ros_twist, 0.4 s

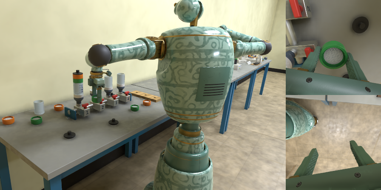R 318 -400 318, 0 0 -100, 74 -68 0, 73. L 224 487 135, -1 1 -100, -98 -20 1, 55. Base. Camera -957 713 542, 88 -38 -30, -38 -92 5

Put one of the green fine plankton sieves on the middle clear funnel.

right_twist: {linear: {x: 0.000, y: 0.000, z: 0.000}, angular: {x: 0.00, y: 0.00, z: 0.00}}
right_gripper: {position: 0.073}
left_twist: {linear: {x: 0.197, y: -0.100, z: 0.173}, angular: {x: -0.01, y: -0.01, z: -0.06}}
left_gripper: {position: 0.051}
cmd_vel: {linear: {x: 0.000, y: 0.000}, angular: {z: 0.000}}
